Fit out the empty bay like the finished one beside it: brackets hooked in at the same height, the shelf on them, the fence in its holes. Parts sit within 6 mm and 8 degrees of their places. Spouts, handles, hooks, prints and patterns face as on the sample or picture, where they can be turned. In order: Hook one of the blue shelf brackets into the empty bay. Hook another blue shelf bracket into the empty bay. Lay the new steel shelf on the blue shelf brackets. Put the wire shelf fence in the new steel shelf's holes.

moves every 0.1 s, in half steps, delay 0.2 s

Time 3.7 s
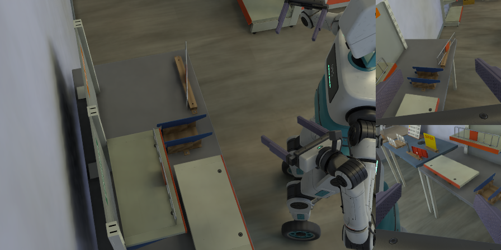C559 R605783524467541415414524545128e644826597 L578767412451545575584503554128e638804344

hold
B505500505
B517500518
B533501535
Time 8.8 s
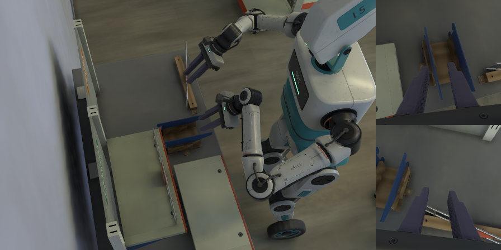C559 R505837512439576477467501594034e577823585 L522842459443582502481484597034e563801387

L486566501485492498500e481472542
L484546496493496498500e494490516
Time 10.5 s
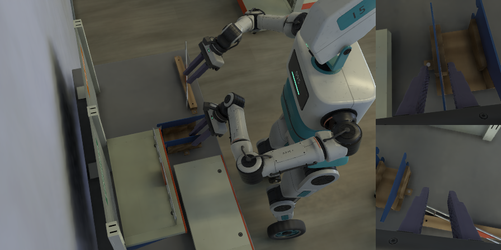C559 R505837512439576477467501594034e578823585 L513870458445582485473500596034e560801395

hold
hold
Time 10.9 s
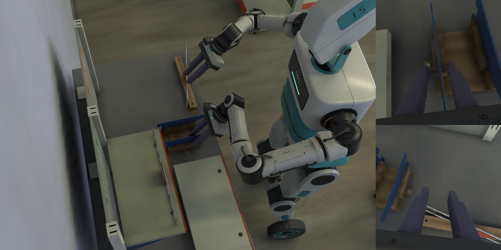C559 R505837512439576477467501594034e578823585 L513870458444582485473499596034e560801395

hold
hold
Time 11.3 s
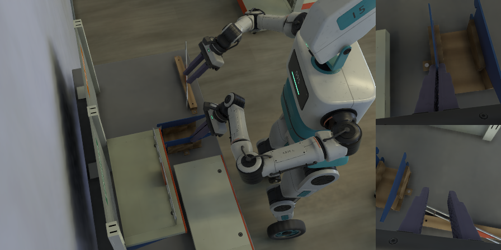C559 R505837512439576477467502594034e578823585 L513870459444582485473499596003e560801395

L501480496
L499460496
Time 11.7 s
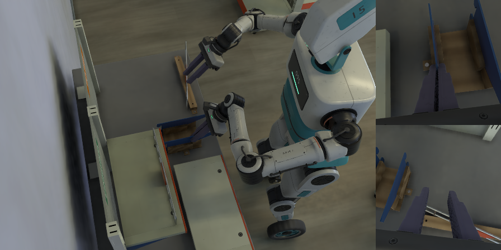C559 R505837512439576477467502594034e578823585 L513867459445582486474499596003e559799394

L467428500
R501502498500502500500 L441432504
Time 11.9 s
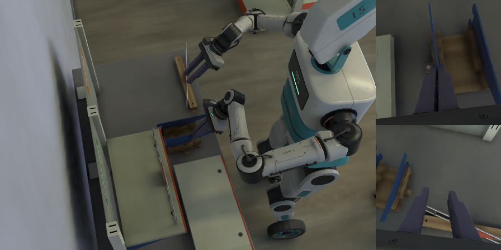C559 R505837512439576477467502594034e578823585 L513861458445582486474499596003e559796394

R501514489500504500500 L422438503500498502500e490458517
R504526474500506502500 L415442496
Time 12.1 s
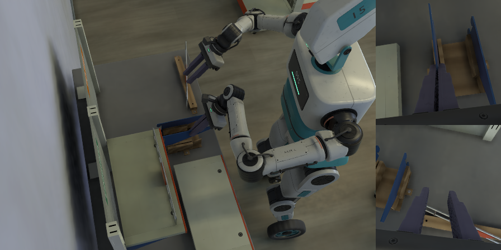C559 R506837512439576477467501594034e577823585 L510855458445582485473500596003e558794394

R515538453502506501500 L412444485
R527544434502506501500 L414444478499498502500
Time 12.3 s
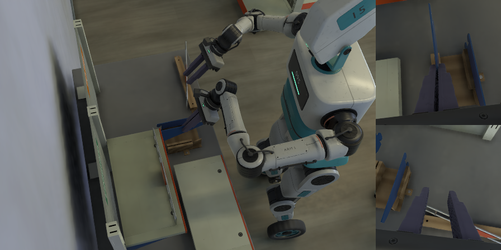C559 R506839510438576478469501595034e577826582 L499847459446582485472500596002e557787397

R536542421 L416446467499496502500
R540542418500502500500e476520446 L423452463
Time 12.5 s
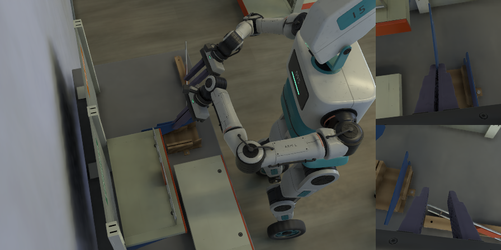C559 R508843504437575481471500596034e575830576 L490841457446583485472500596002e556784399

R532546422e466496463 L431466463
R520548429e464486470 L441482469
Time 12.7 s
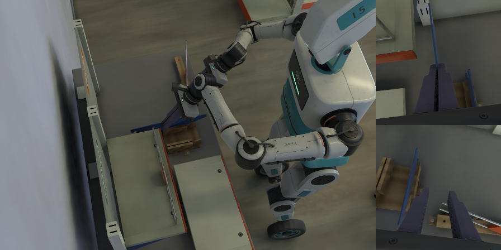C559 R512848495437575481472500596034e573833570 L481835453446583483470500596002e556781400

R505544452e476494479 L451492475499498502500
R494534475e493500487 L462496480
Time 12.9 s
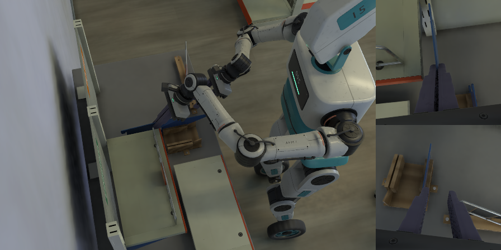C559 R515853487437575482473500596034e569832566 L474833449446583483470500596002e556780401

R491518490 L479498491
L493498496500500502500
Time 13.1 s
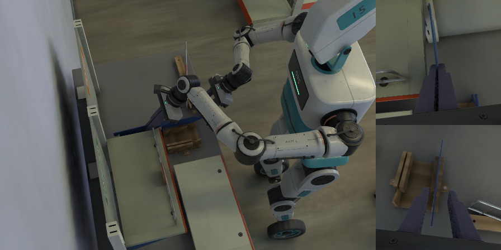C559 R514858483437575482473500596034e568832565 L469832447446582483470500595002e555780403

L500500500
hold
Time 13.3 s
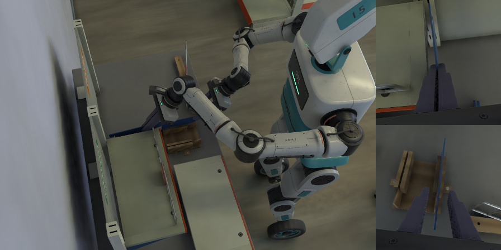C559 R514859482437575482472500596034e568832565 L467832446446582483470500595002e555780403

hold
hold
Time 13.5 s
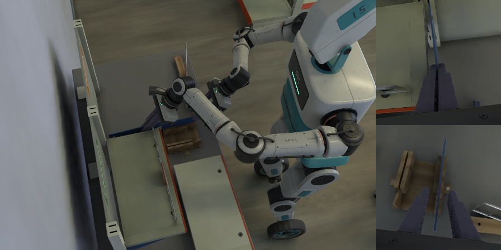C559 R514859482437575482472500596034e568832565 L467832446446582483470500595002e555780403

R492514500e495494505 L495498495499500502500
R483526498e490486509 L487496491
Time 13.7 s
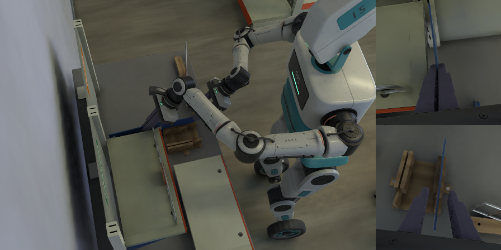C559 R514859482437575482472500596034e568832565 L467832446446582483470500595002e555780403

R476530496e489486505 L484496492
R476528494500500502500e490488500 L484498494
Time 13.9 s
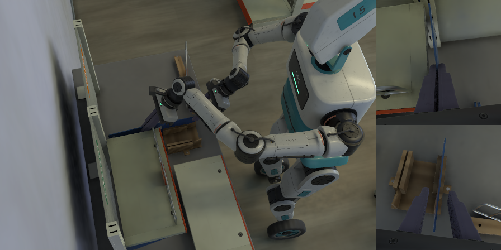C559 R512861482437575482472500596034e568831565 L466832445445582483470500595002e555780403

R480526495e492492500 L484500496
R483520496e494494499 L487498497499500502500
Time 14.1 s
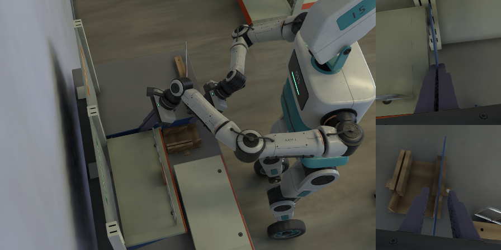C559 R509865481437575482472500596034e566829566 L464832444445582483470500595002e555780404

R489512499 L491498498
hold
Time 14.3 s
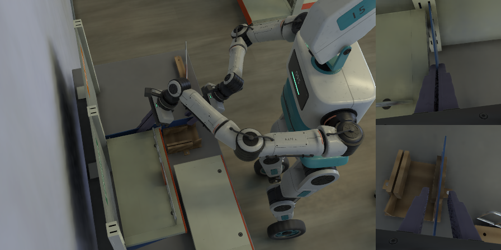C559 R508867481436575482472500596034e565829566 L462832444445582483470500595002e555780405

hold
hold
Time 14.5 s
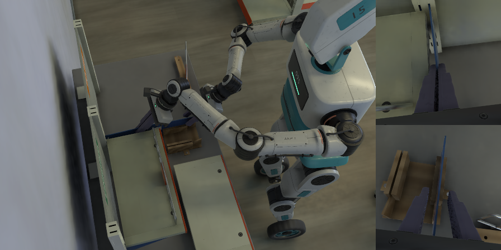C559 R507868480436575482472500596034e565828565 L462832444445581482470500595002e555780406

hold
L489498497500500500500
L480498493501500498500
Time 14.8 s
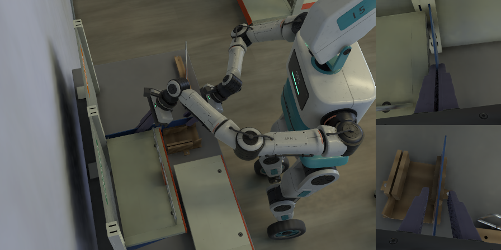C559 R507868480436575482472500596034e565828566 L462832444445581482470500595002e555780406

L484508496
L493516498
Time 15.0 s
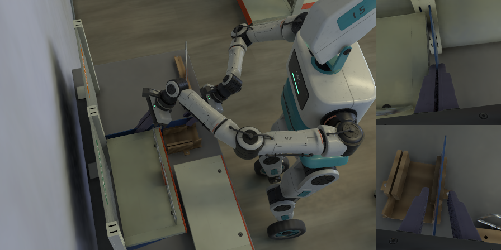C559 R507868480436575482472500596034e565828566 L460832443445582483470500595002e555780407

L498518499499500502500
L500514500499500502500
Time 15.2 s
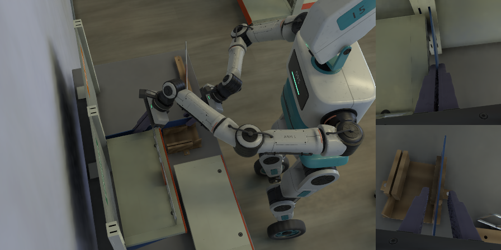C559 R507868480436575482472500596034e565828566 L459833443446582483470500595003e555781409

L500506500
R500500500500500500466 L500508500500500500510
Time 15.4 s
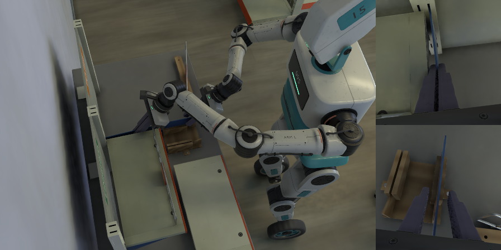C559 R507868480436575482472500596034e565828566 L459835443445582482470500595003e555782409

L500508500500500500506
hold
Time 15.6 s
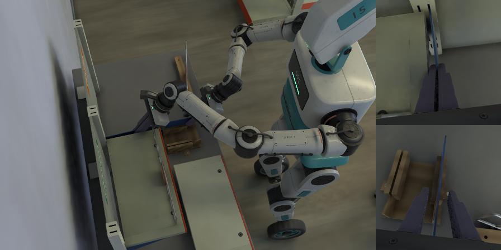C559 R507868480436575482472500596034e565828566 L459835443445582482470500595002e555782408

hold
hold
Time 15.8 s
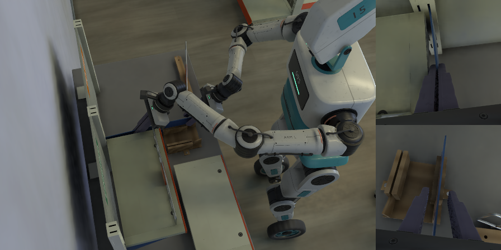C559 R507868481436575482472500596019e565828566 L459835443445582482470500595007e555782409

hold
R500490500 L504496499
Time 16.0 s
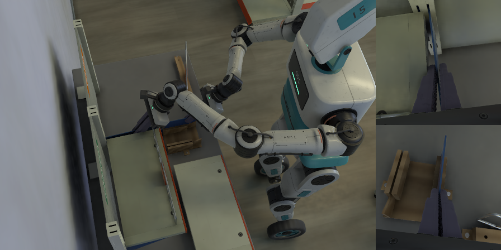C559 R507868480436575482472500596002e565828566 L459835443445582482470500595007e555782408

R500470500 L508478500
R496448499500500500500 L516452504
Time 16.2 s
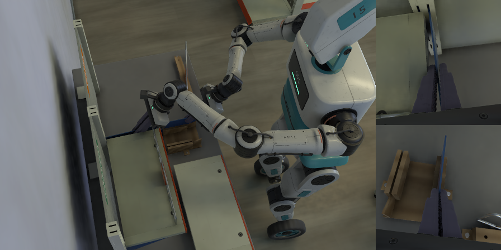C559 R507867481437575482472500596002e565828566 L459835443445582482470501595007e555782408

R496434501 L523432509502502501500
R485436516 L527438518509506502500
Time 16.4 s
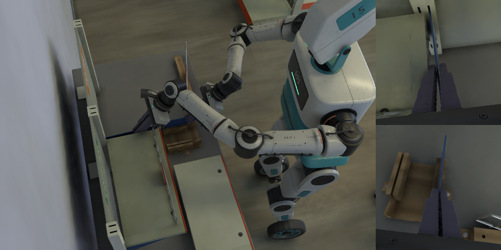C559 R507864480437576482472500596002e564828565 L460832443445582482470500595007e555781408

R465442535 L530458530517512504500
R447454554 L534478539522516505500
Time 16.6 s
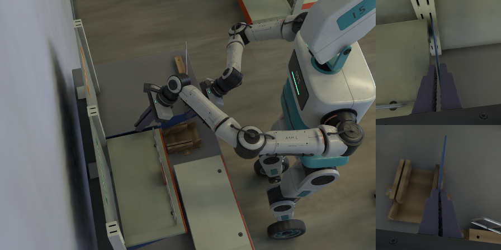C559 R506857481437576482472500596002e562825565 L463824445444581484471499596007e555777406

R434464566 L539488542528518505500
R428466574 L545494542531518507500
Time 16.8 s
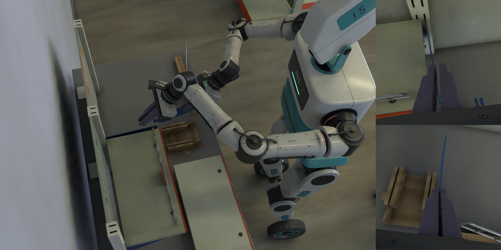C559 R502851486437576482472500596002e561822567 L466820448442581493476491597007e556776400

R428468575 L549498539532518506500
R428468574 L552498537532518506500
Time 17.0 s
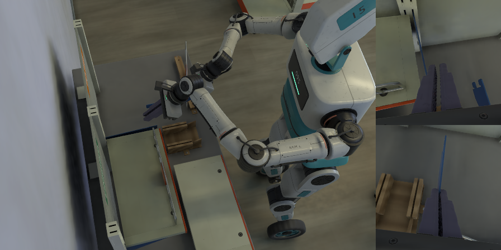C559 R494848493437576482472500596002e561818572 L471819453440580506483480597007e557778394

R428468574 L555500530533518508500
R428468575 L559504522535518508500
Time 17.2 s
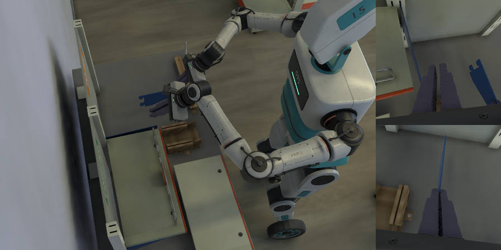C559 R485844504437576482472500596002e563813579 L478819458438576522492466594007e561783382

R428468575 L564506517534516506500
R428468575 L569508512534514506500
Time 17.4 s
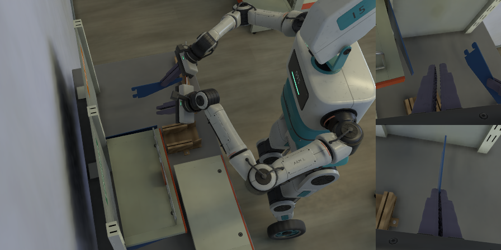C559 R479841510437576482472500596002e563811580 L482819460438571532497457590007e563786378

R428468575 L571510505534512506500e566548432
R427466572 L575514496536512505540e578546431
